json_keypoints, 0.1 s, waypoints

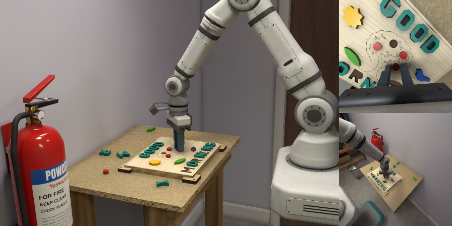R 508 -60 35, 0 0 -100, 63 -78 0, 23. Base. Camera 92 1282 579, 30 -91 -29, -95 -31 -3
{"arm": {"points": [508.0, -59.9, 155.2, 493.9, -42.8, 35.3, 521.1, -76.7, 35.1]}, "base": [0.0, 0.0, 0.000]}

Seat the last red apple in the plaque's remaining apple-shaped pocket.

{"arm": {"points": [513.4, -47.3, 175.2, 500.8, -30.8, 55.1, 527.1, -63.5, 55.2]}, "base": [-0.3, 0.0, 0.000]}
